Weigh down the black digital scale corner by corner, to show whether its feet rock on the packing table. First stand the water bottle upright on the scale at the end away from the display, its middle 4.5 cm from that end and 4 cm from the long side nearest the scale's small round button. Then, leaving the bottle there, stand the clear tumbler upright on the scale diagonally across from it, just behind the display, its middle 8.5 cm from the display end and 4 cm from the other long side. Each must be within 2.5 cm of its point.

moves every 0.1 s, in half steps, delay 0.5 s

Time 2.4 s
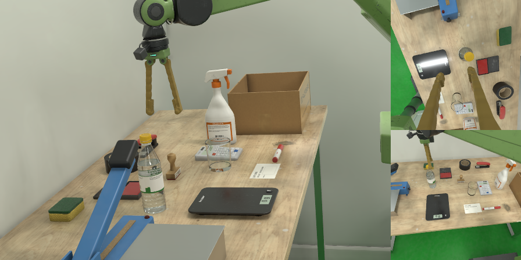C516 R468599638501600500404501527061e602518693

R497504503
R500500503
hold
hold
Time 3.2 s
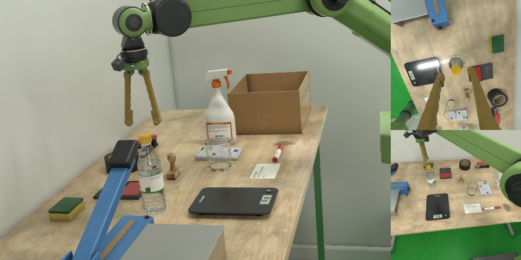C516 R456604635500600500404500527061e589535688

hold
hold
R500498503
hold
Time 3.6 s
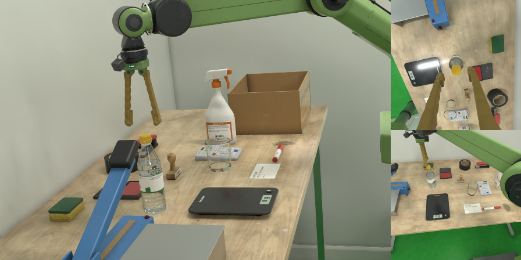C516 R456604634500600500404500527061e590534688

R500500503
R501514504
R501528507500500500493
R503538509
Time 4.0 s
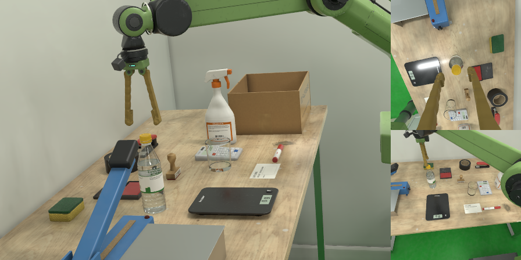C516 R456604635500600500404500527061e590534688

R501542507500500500487
R501538504
R500532503500500500491
R501522501
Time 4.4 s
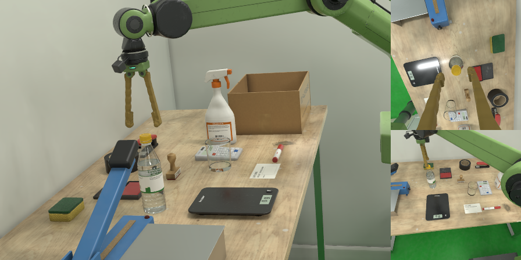C516 R456606635500600500404500527061e590534688

R501512501500500500478
R500506503
R500502503
R500500503
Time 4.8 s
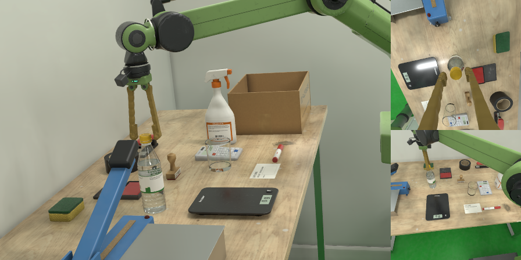C516 R456615636500600500404500527047e590534689

hold
hold
R503484503500500500493
R507468504
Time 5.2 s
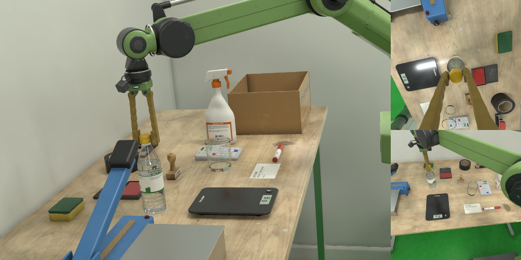C516 R456618636500600500404500527030e589534689

R520450506
R535442511
R557450517500500500504
R577464524
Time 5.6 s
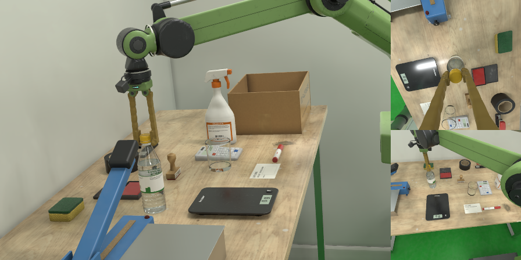C516 R456618636500600500404500527029e589534689

R593478526
R598488526
R594494527
R585498527
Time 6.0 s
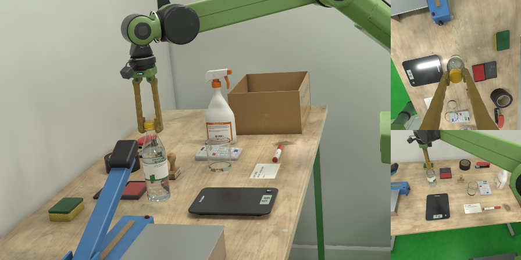C516 R462608637500600500404500527029e594529690

R573504522
R557510517
R538514511
R524516508
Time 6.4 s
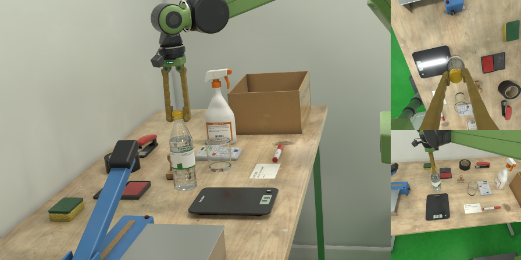C516 R481605642499600500404499527029e610511695

R513512505
R504506504
R500502503
R500498503
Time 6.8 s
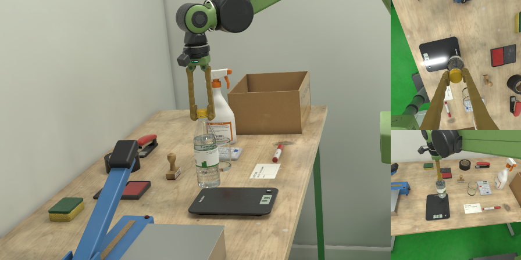C516 R496607646499600500404499527029e623501699

hold
hold
R500502503
R500506503
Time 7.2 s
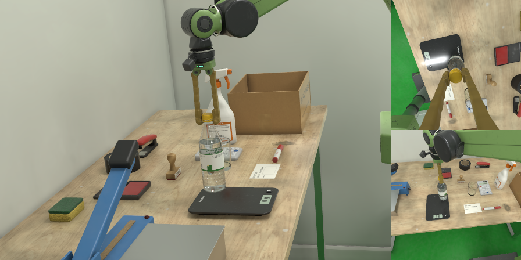C516 R498610646500600500404500527029e624500700

R500508503
R501504501
R501502501
R501504501500500500517
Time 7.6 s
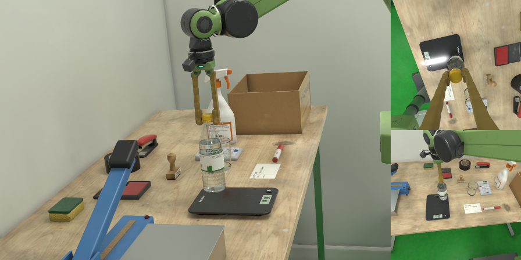C516 R498611646500600500404500527029e624500700

hold
R500504503
hold
hold
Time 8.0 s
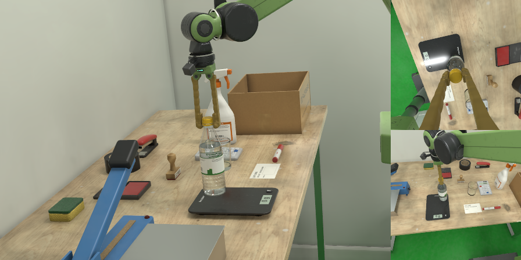C516 R498613646500600500404500527029e623501699

hold
hold
hold
R500480503500500500519
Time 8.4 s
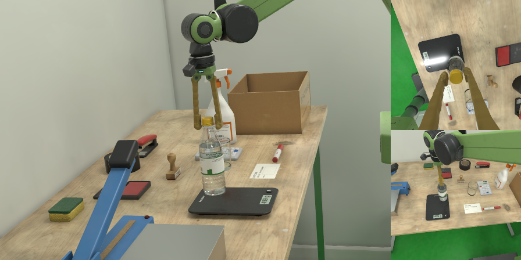C516 R498614646500600500404500527045e623501699

R501462504500500500526
R504448510
R502446520499500501532
R503456538
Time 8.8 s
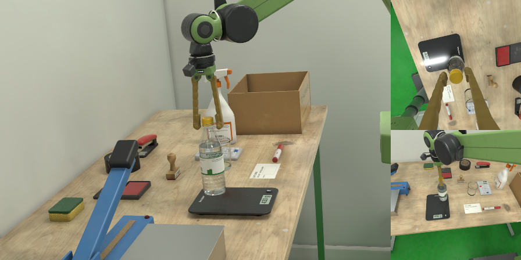C516 R498614646500600500404500527046e623501699

R506474560500500500528
R507492581
R508506594500500500514
R508520599
